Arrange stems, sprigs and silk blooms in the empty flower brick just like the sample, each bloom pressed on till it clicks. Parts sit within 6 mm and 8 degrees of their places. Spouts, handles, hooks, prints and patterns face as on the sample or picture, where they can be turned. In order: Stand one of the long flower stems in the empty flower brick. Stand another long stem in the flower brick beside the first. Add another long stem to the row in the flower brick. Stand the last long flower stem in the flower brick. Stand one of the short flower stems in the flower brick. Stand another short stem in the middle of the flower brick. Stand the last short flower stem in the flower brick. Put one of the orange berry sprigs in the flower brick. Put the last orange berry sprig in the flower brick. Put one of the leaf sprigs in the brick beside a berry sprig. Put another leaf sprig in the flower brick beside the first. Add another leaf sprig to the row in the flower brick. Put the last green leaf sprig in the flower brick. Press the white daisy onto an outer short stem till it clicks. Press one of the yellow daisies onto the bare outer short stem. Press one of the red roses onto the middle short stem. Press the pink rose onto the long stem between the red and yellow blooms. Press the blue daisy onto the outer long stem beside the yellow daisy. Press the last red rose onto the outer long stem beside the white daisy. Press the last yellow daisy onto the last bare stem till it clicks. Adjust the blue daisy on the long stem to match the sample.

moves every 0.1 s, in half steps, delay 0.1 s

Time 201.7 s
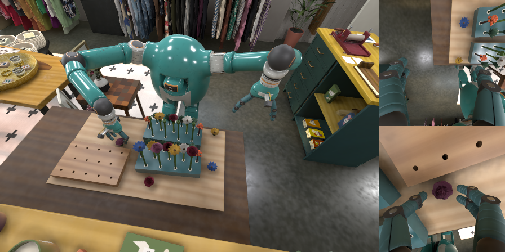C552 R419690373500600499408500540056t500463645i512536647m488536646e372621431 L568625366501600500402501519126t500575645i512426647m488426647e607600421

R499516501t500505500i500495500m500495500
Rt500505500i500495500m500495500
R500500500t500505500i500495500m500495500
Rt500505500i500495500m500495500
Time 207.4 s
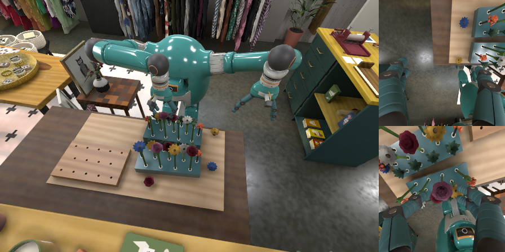C552 R478642379500600499408501540057t500463645i512536646m488536646e413595416 L568625366501600500402501519126t500575645i512426647m488426647e607600421

R539486484
R541498482
R530504486
R515510492
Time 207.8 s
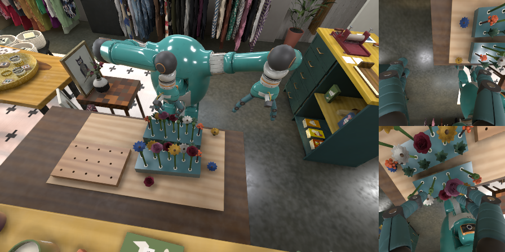C552 R485638376500600500408500540057t500463645i512537646m488537646e421594415 L568625366501600500402501519126t500575645i512426647m488426647e607600421

R504514499
R500520500
R501524499
R503530497t500499501m500501501
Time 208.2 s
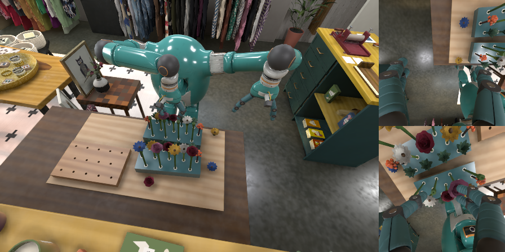C552 R486640376500600499408501540057t500463645i512536646m488536646e423595414 L568625366501600500402501519126t500575645i512426647m488426647e607600421

R502534496
R500534494i500503502m500503502
R499530496i500504503m500504503
R497516497i500505503m500505503
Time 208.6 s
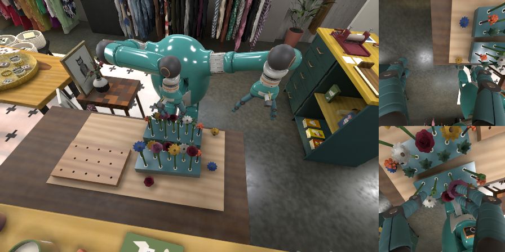C552 R487641376499600499408499540056t500462646i512534645m488534645e424596414 L568625367501600500402501519126t500575645i512426647m488426647e607600421

R496502498
R496492498i500504503m500504503
R494486503
R480486510i500499500m500500501
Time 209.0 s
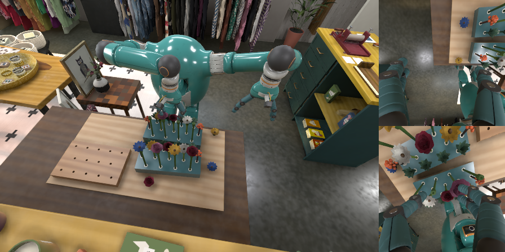C552 R486640375499600500408499540061t500462646i512540648m488540648e424595414 L568625366501600501402501519126t500575645i512426647m488426647e607601421

R464492517i500498499m500498499e458486513
R461500516i500497498m500497498
R470508514
R483524508
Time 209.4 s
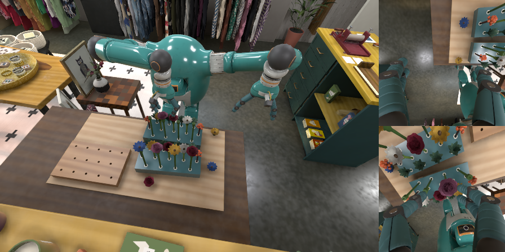C552 R479639379500600499408501540059t500461646i512537647m488538647e417593416 L568625367501600500402501519126t500575645i512426647m488426647e607600421

R494534503t500504500i500496500m500496500
R500538500t500505500i500495500m500495500
R500532500t500505500i500495500m500495500
R500518500t500505500i500495500m500495500
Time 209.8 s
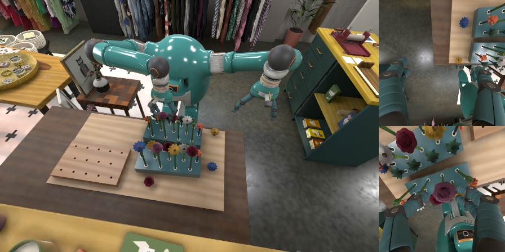C552 R478646379500600499408501540051t500465646i512533647m488534647e413596416 L568625366501600500402501519126t500575645i512426647m488426647e607600421

Rt500506500i500495500m500495500
Rt500506500i500495500m500495500
Rt500503500i500495500m500499500
Rt500500499i500495500
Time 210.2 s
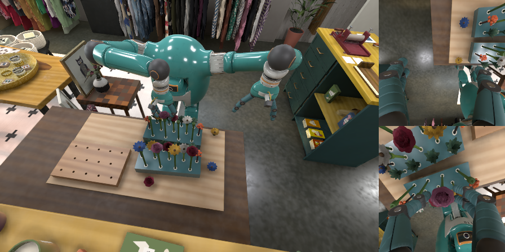C552 R478647379500600499408501540042t500470646i512528647m488530647e412597415 L568625366501600500402501519126t500575645i512426647m488426647e607600421

Ri500495500
Rt500506498i500498499m500496499
R500498500t500511498i500497499m500494499
R503486503499500501500t500514497i500495498m500492498
R504474507494500503500t500511497i500493498m500491498
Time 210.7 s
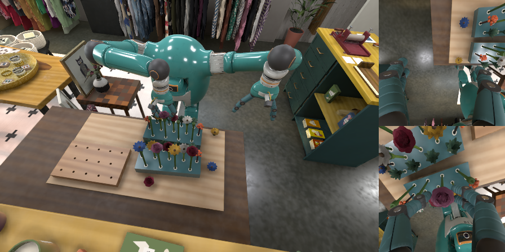C552 R478646379500600499408500540039t500472645i512526647m488530647e412597415 L568625366501600500402501519126t500575645i512426647m488426647e607600421

R505470509494500503500t500510498
R505472509496500501500t500509498
R503484506
hold
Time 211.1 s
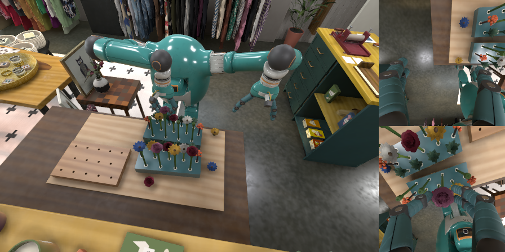C552 R479640381499600495408501540036t500474645i512525646m488529646e414593417 L568625366501600500402501519126t500575645i512426647m488426647e607600421

hold
hold
Rt500509498i500493499m500491499
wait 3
R495514491504500499500
R492528485509500498500t500506499i500495499m500494499
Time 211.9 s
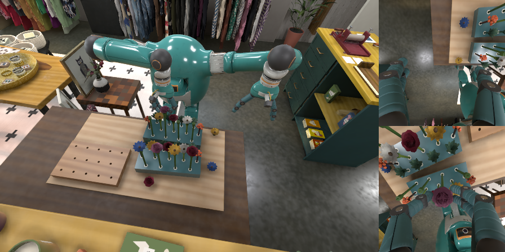C552 R479640381499600495408501540034t500474645i512524646m488527647e413593417 L568625366501600500402501519126t500575645i512426647m488426647e607600421

R491534487511500498500t500502500i500499500m500498500
R493528490t500499500i500501500m500501500
R496518496504500499500t500498500i500502500m500502500
Rt500497500i500504500m500503500
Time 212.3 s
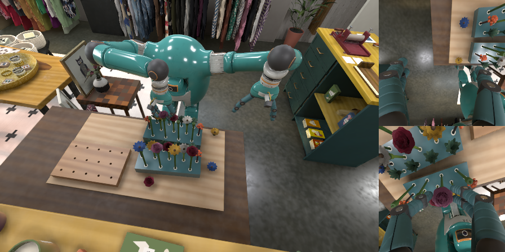C552 R477646379500600502408499540035t500474646i512524647m488527647e413598415 L568625366501600500402501519126t500575645i512426647m488426647e607600421

Rt500496500i500505500m500504500
R497500500t500490500i500511500m500509500
Rm500507500
R500498500
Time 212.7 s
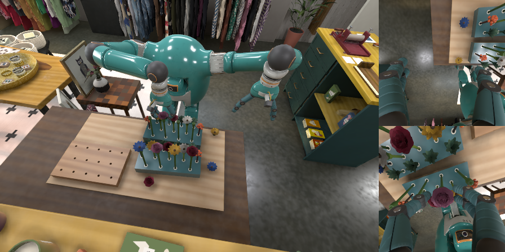C552 R477647379501600503408499540046t500468646i512530647m488532647e412598415 L568625366501600500402501519126t500575645i512426647m488426647e607600421

R500486500
R500472500
R500454500
R501444501
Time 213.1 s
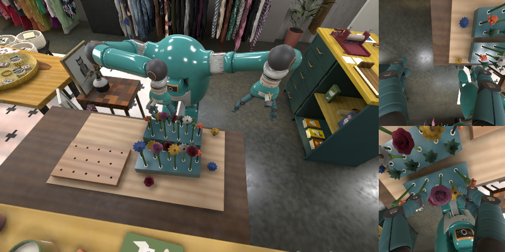C552 R477644379500600503408499540057t500462646i512536646m488537647e413597415 L568625366501600500402501519126t500575645i512426647m488426647e607600421

R501454501
R500472500
R501488499
hold
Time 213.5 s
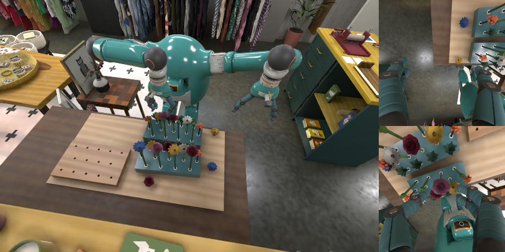C552 R477635379501600503408499540058t500462646i512537646m488537647e415593417 L568625366501600500402501519126t500575645i512426647m488426647e607600421

R500500500
hold
hold
B500504505
B501510513
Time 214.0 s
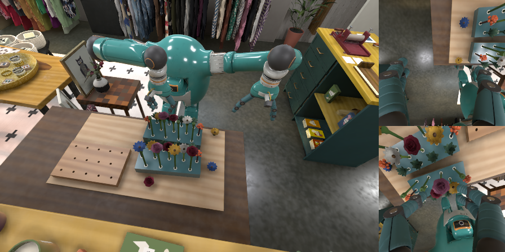C552 R477634379501600503408499540058t500462646i512537646m488537647e415593417 L568625367501600500402501519126t500575645i512426647m488426647e607600421

B502517522
B502524529
B502529535
B503532539
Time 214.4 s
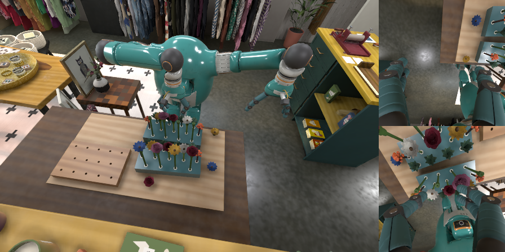C552 R493634376500600503406499533058t500462646i512537646m488537647e426593410 L585625370501600500401501512126t500575645i512426647m488426647e618600426

B503533541
B502532541
B502530538
B502527533
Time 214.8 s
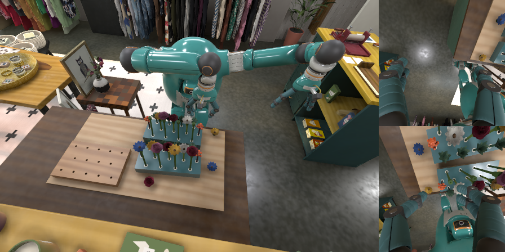C552 R518634373500600503403499522058t500462646i512537646m488537647e451593399 L610625378500600501400500501126t500575645i512426647m488426647e639600439

B502522527
B501515520
B501508511
hold
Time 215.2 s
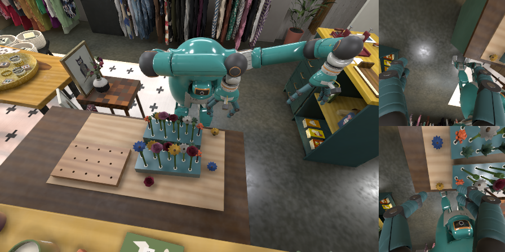C552 R539634373499600503401499513058t500462646i512537646m488537647e469593393 L631626386500600501400500492126t500575645i512426647m488426647e652600449

hold
hold
hold
hold
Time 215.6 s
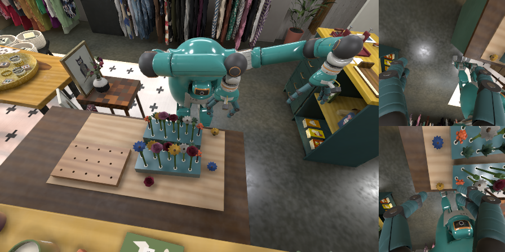C552 R539634373500600503401499513058t500462646i512537646m488537647e469593393 L630625386501600501400501491126t500575645i512426647m488426647e653600449

R501512489500494500500
R499528474500488500500
R498542462500478500500
R498550453499470499500
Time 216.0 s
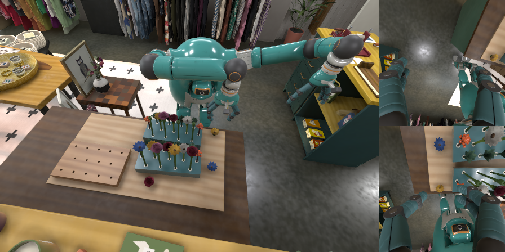C552 R539638370499600503400499507058t500462646i512537646m488537647e470595392 L630625386501600501400501491126t500575645i512426647m488426647e653600449

R500550452499466499500
R501546456497464500500
R499544460497464500500
R499544463499466499500
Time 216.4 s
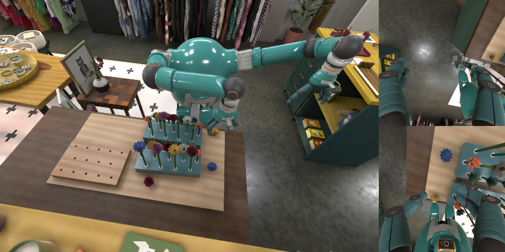C552 R539649360499600502402500481058t500462646i512537646m488537647e471603389 L630625386501600501400501491126t500575645i512426647m488426647e653600449

R500544465499466499500
R499544466499464499500
R497546467500464500500
R496548469497464500500
